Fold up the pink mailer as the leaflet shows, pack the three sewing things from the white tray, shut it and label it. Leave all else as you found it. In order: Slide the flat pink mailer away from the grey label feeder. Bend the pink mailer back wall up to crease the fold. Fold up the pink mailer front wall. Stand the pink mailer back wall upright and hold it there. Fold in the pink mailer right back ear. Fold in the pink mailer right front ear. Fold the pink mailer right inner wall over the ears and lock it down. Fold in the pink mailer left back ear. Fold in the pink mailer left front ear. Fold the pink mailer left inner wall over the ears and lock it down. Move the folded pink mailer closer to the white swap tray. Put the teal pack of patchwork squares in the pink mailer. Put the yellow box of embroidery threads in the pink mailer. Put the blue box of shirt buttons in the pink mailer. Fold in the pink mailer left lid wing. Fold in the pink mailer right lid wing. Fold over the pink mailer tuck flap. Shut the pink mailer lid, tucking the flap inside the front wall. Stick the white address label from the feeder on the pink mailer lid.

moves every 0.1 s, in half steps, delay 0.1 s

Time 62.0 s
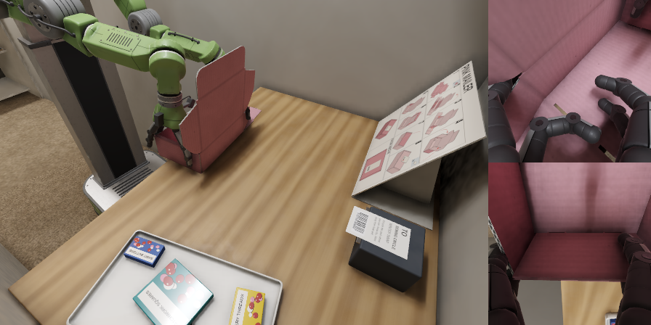C543 R453616392489599490587505451126t518425646i518569648m482572647r482426646e390537425 L492618431526561425403518481086t518537640i518435646m482522598r482548645e410566515

R497508493477500511500i500500501
R499508492481502509500t501512504i500501500m500500501
R500508493485502507500t500512505i500501500m500501500
R501510496496502502500i500502500
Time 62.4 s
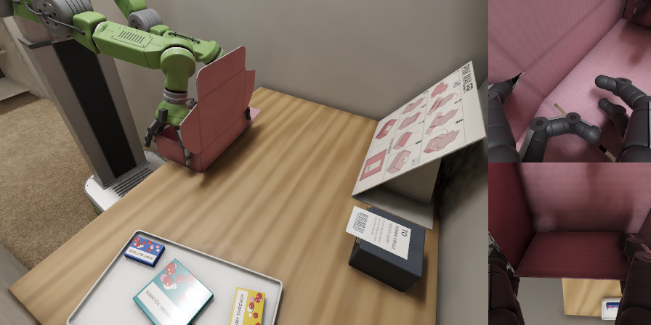C543 R452616391482596478587506451126t519424646i518570648m482572648r482426646e393537428 L492618431526561425403518481086t518537640i518435646m482522598r482548645e410566515

R502512497505502496500t500511504i500502499
R504516495507504497500i500502499m500500499e503508492 Le493504503
R504518495505504504500t500511504
R504520495504502508500i500502499
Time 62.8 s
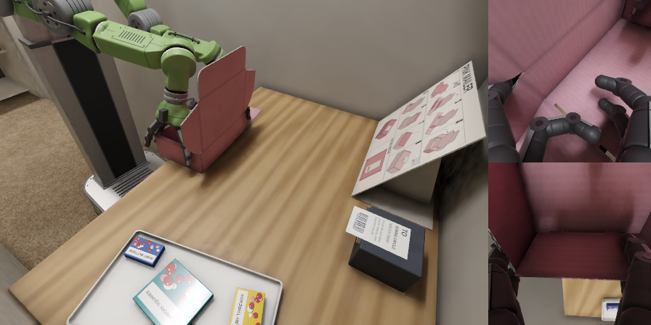C543 R452616391481596480587507451126t519426647i518572647m482573647r482426646e394537427 L492617431526561425404518481086t518537640i518435646m482522598r482548645e410566515

R504520495504502508500
R505518496505504506500m500501500
R504518498506504502500e516490492 Le492514504
hold
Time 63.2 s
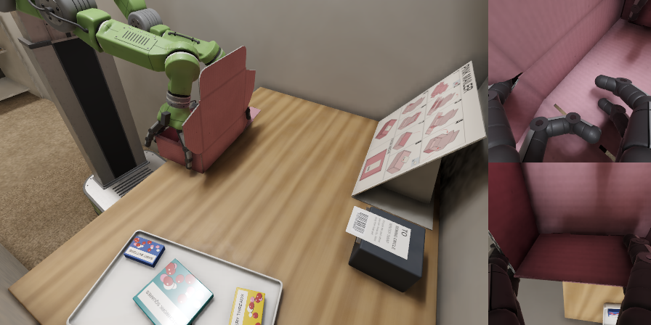C543 R452617391477596485586513451126t518425646i518575646m482574646r482426646e398534425 L492617431526561425404518480087t518537640i518435646m482522598r482548645e410566515

Ri500499501 Lr500505501
Lr500504502
Ri500498501m500498501
Rt500512504
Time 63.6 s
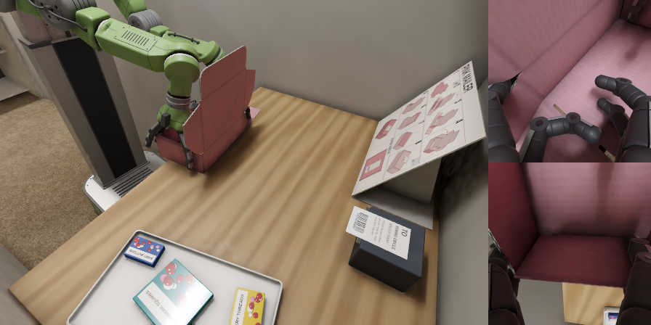C543 R452617391478597487587513452126t518425646i518575646m482575646r482426646e398533424 L492618431526561425404518481088t518537640i518433645m482522598r482546646e410567515

R502512501502504494500e482524504 Lr500508501
R500508503504504484500i500498501m500498501e455544507 Lr500511500e494504501
R501506506508504479500i500498501e448544507
R501506506510504480500
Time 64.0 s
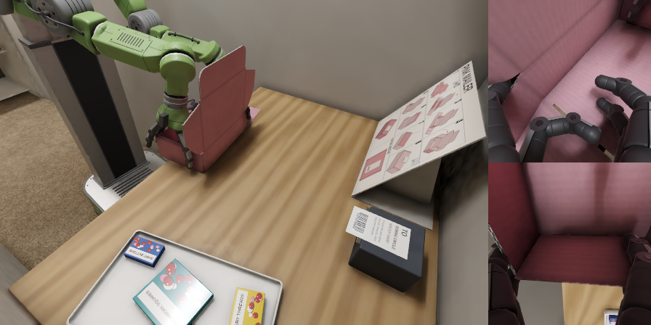C543 R452617392484598489587509451126t518428647i518574647m482574647r482426646e394537425 L492618431526561425403517481088t518537640i518433645m482522598r482546646e410567516

R504504505511504481500t501506503
R504504505513504482500t501504502
R504504505508504489500t501502501
Rt500502501
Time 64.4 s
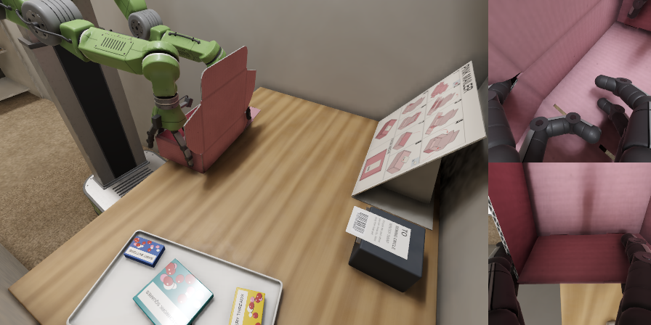C543 R453617393497600499587502451126t519431649i518573647m482573647r482426646e386542424 L492618431526561425403517481088t518537640i518433645m482522598r482547646e410567515

R502504501498502499500t500501500i500500499
Rt500499500i500501499
hold
R502504501t500499500m500501500
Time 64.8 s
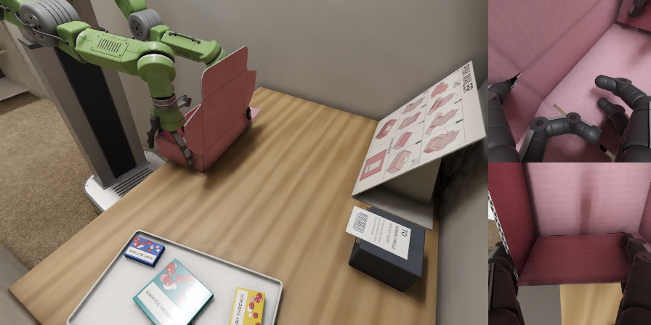C543 R453617393499600500587501450126t519429648i518573647m482573647r482426646e384542424 L492618431526561425403517481088t518537640i518434645m482522598r482547646e410566515

R501504498495500504500i500502499
R500504497489500512500t500500499
R501506496486500517500m500500499
R501506496486502517500t500500499i500502499
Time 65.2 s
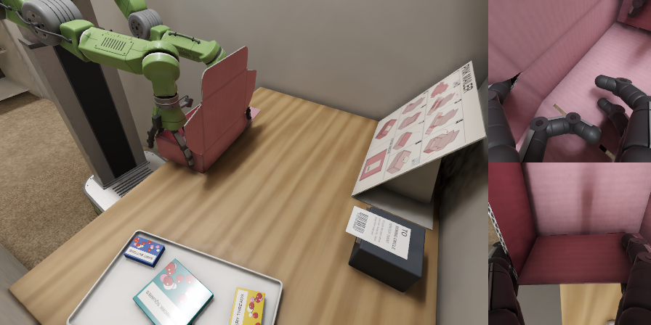C543 R453617393495600496587503451126t519427647i518573647m482574647r482426646e386542425 L492618431526561425403517481088t518537640i518434645m482522598r482547646e410566515

R498504496484500516500
R496502495479500515500t500500501i500502500
R496502492478500514500
R496500492479500512500
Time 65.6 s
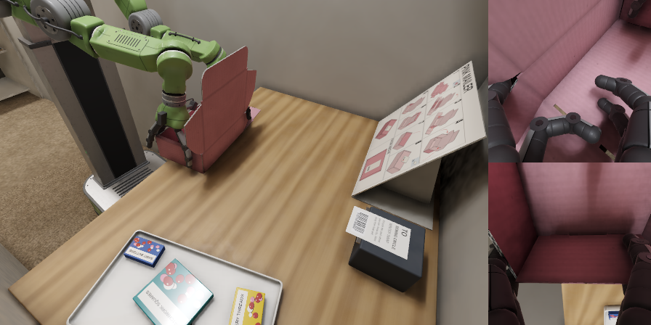C543 R452617391484597483587505450126t519425646i518575646m482573647r482426646e391539426 L492618431526561425403517481088t518537640i518434645m482522598r482547646e410566515

R496502492481500509500m500502500
R496504492485500507500t500504502
R497504493496502502500
R499506494506502499500t499505502
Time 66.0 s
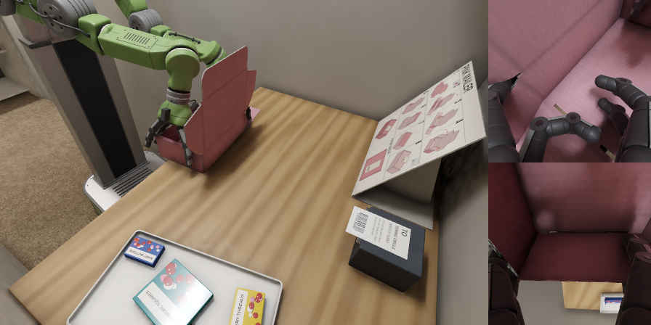C543 R452616391479594474587505451126t519423646i518574647m482575646r482426646e394539429 L492617431526561425403517481088t518537640i518434646m482522598r482548646e410566515

R499510494507504500500t499506502
R501512496505504504500m500499500
R501514496505502506500i500500499
R501514496506502509500t500506502i500499500m500499500e525488486 Le493504503
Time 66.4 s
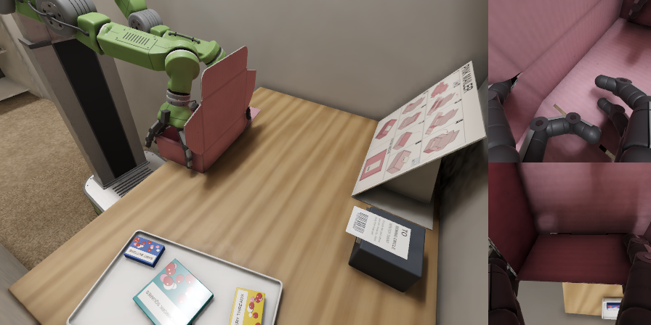C543 R452617391479595479587508451126t518424646i518576646m482575646r482426646e395537427 L492617431526561425403517481088t518537640i518434646m482522598r482547646e410566515

R501514496507502507500m500499500e519492487
R502512497508502503500i500498501e510500490 Le492506504
R500510497506502502500t501507503
R500510497i500497501
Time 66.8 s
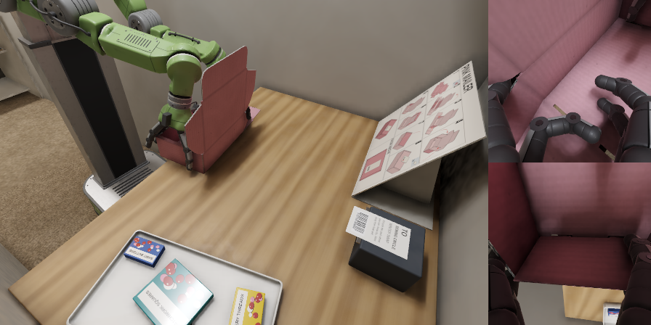C543 R452618391477596483586512451126t518424645i518576646m482574646r482426646e397537425 L492617431526561425403517481088t518537640i518434645m482522598r482547646e410566515

Rt501508504m500499501
Ri500497501
Rt500509504
R500506500505502494500t500511504i500497501
R500504503511504481500
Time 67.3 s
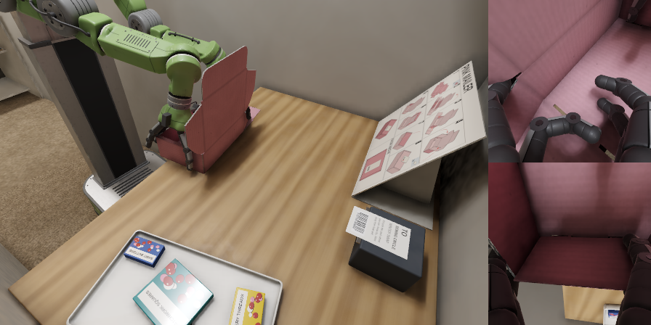C543 R452618391477596484586512451126t519423645i518575646m482575646r482426646e398536425 L492617431526561425403517481088t518537640i518434645m482522598r482547646e410566515

R501500506515504479500t500511504i500498501
R501500506514502481500i500499501m500498501
R502500504513502482500t500505502i500500501
R504500505513502482500t499503501
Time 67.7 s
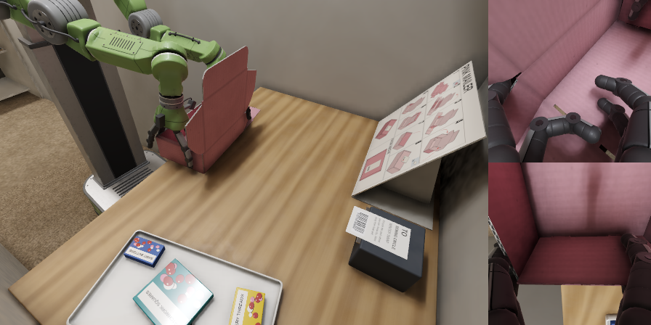C543 R453617392491599493587505451125t519431648i518572647m482574647r482426646e389541425 L492618431526561425403517481088t518537640i518434645m482522598r482547646e410566515

R502500504509502487500t499501501i500501500
Rt500499501
Rt500498500i500502499m500501500
Rt500499499
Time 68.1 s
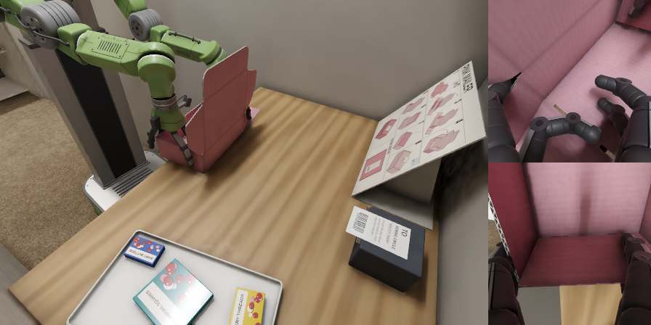C543 R453617393500600500587500450126t518430649i518572648m482573647r482426646e384544425 L492618431526561425403517481088t518537640i518434645m482522598r482547646e410566515

Rt500499499i500502499m500501499
R501502498494500505500
R500502497488500513500t501499499i500503499
R499502494484500518500t501499499
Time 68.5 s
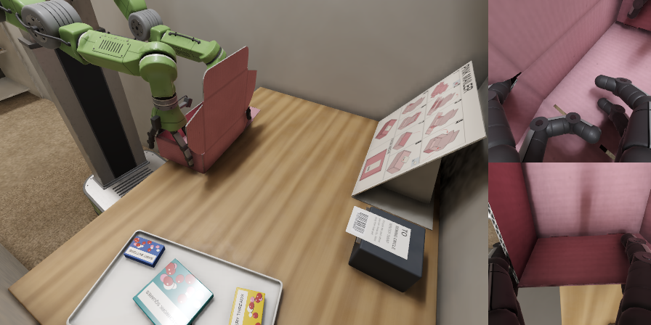C543 R453617393497600498587501450126t518427647i518573647m482573647r482426646e385544425 L492618431526561425403517481088t518537640i518434645m482522598r482547646e410566515

R499504494484500518500
R499502494481500516500
R497500493479500515500i500501499
R496500492478500514500
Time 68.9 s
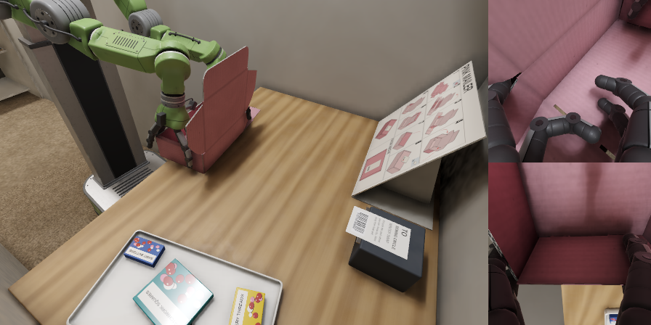C543 R453617392486598485587505450126t519426646i518575647m482573647r482426646e390541426 L492618431526561425403517481088t518537640i518434645m482522598r482548646e410566515

R496500492479500512500m500501499
R496500492481500509500t499502501
R496500492487500508500t499502502i500500499m500501500
R496500492496502502500t499503502
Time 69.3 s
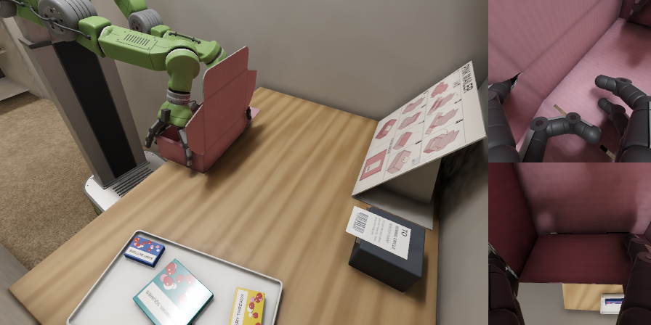C543 R452617391479594473587505451126t518425646i518575646m482573646r482426646e393540429 L492618431526561425403517481088t518537640i518434646m482522598r482548646e410566515

R499502494504504498500t500504502i500499500
R499506494506504499500
R499508494505504504500i500498501
R500512493504504508500t500504502
